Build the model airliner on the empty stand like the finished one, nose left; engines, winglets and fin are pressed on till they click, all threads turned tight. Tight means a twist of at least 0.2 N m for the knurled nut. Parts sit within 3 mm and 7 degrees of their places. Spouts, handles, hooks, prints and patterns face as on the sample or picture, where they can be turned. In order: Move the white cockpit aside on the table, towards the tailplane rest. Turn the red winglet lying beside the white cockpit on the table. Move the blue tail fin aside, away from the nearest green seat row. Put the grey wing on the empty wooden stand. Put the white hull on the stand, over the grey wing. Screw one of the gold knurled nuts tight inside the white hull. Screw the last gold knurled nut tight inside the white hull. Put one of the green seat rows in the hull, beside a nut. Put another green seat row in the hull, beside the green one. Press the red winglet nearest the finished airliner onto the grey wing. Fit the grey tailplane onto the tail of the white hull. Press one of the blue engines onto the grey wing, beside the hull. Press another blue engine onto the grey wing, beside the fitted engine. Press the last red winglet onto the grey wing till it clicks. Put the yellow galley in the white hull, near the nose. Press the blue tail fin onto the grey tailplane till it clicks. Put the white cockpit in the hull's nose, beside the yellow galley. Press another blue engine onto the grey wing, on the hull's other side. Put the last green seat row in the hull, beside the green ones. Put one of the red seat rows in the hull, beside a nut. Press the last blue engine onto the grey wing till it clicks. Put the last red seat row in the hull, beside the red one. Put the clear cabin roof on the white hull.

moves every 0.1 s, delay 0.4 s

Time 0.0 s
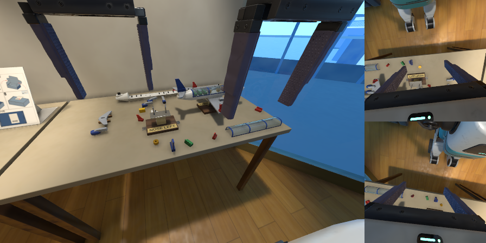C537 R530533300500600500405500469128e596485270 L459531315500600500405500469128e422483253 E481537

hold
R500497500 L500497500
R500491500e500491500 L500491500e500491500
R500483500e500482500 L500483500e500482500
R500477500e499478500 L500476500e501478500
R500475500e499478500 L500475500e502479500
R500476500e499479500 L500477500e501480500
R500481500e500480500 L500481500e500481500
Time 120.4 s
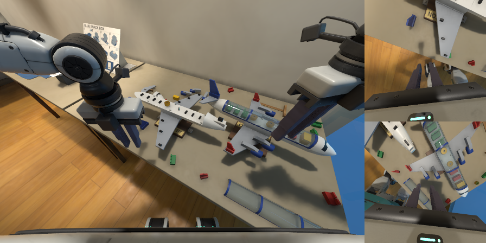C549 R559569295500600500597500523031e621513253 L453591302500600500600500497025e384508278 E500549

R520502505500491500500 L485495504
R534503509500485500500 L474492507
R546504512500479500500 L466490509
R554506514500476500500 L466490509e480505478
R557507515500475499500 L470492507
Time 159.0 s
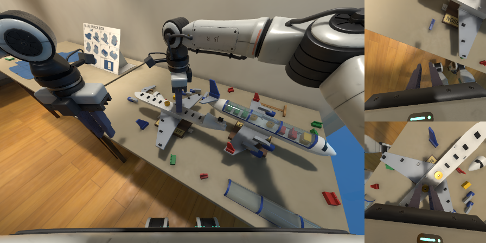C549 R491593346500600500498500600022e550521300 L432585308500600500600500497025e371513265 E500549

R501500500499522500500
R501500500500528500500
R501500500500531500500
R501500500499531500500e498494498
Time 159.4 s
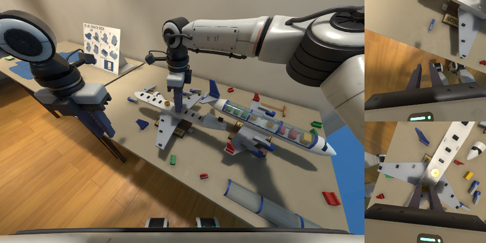C549 R491593346500600500522500598022e550520300 L432585308500600500600500497025e371513265 E500549

R501500500499532500500
R500500500500494500500
hold
hold
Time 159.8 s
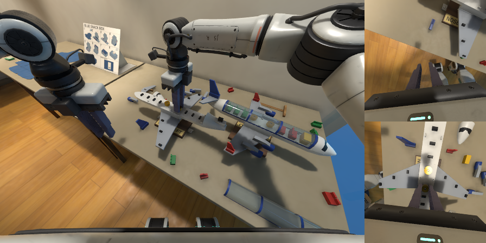C549 R491593346500600500560500580022e550519300 L432585308500600500600500497025e371513265 E500549

hold
hold
R500500500500508500500
R500500500500518500500
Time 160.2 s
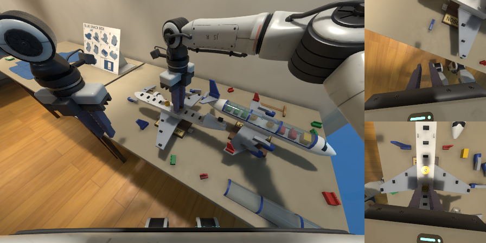C549 R491593346500600500561500579022e550519300 L432585308500600500600500497025e371513265 E500549

R500500500500523500500
R500500500500522500500
R500500500500514500500
hold
R500500500500503500500
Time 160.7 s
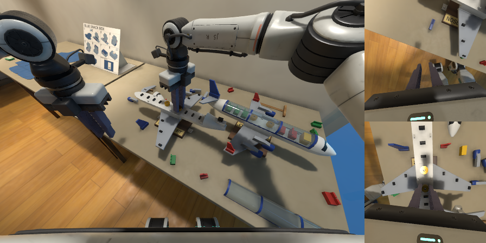C549 R491593346500600500572500569022e549518300 L432585308500600500600500497025e371513265 E500549

hold
R500500500500503500510
R500500500500502500509
hold
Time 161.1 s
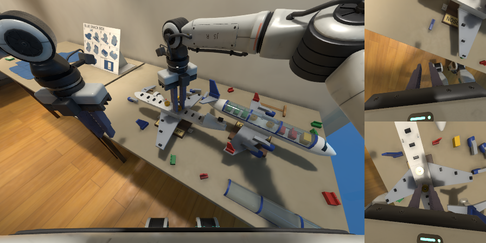C549 R491593346500600500582500557022e549518300 L432585308500600500600500497025e371513265 E500549

hold
hold
hold
hold
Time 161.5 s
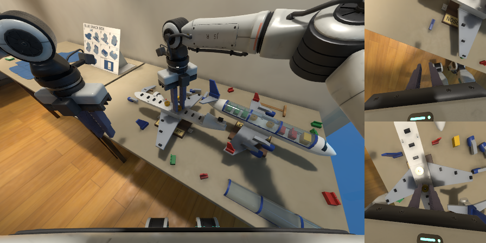C549 R491593346500600500582500557033e549518300 L432585308500600500600500497025e371513265 E500549

hold
R500491500
R503480500500502500522
R514468499500507500500
R527464498500512499500
R543473497499518498500
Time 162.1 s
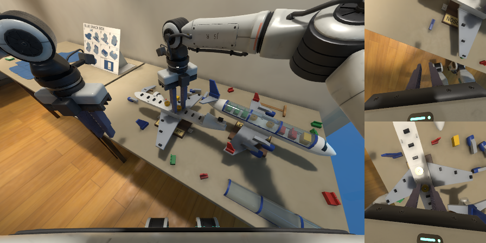C549 R491593346500600500583500556031e549517299 L432585308500600500600500497025e371513265 E500549

R554487496499524498500
R560495496500527498500
R561497496500527498500
R560497496499526498500
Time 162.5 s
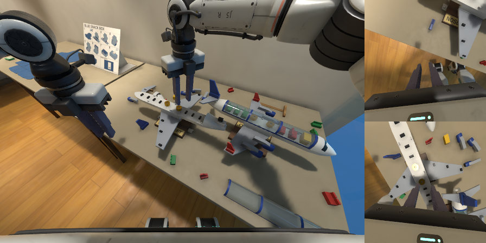C549 R499579346501600501590499544054e559509297 L432585308500600500600500497025e371513265 E500549

R560498496499526498500
R560500496500527497500
R560502496501527497500e533497480
R560505496501527497500
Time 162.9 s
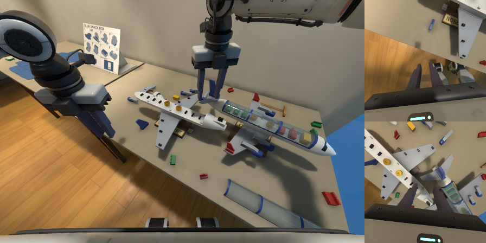C549 R526576344503600500600497505053e579506290 L432585308500600500600500497025e371513265 E500549

R560507496501526497500
R559509496501526497500
R558511496501526497500
R558513496501526497500
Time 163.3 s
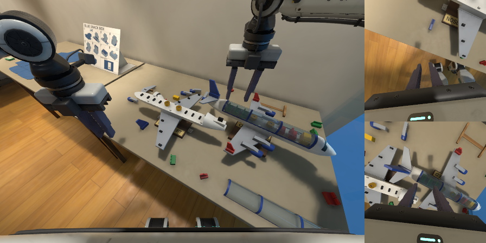C549 R552577342506600499593494464053e595506281 L432585308500600500600500497025e371513265 E500549

R558516496501525497500e523517484
R557519497502525497500
R556521497502525497500e519521486
R555522496502524497500
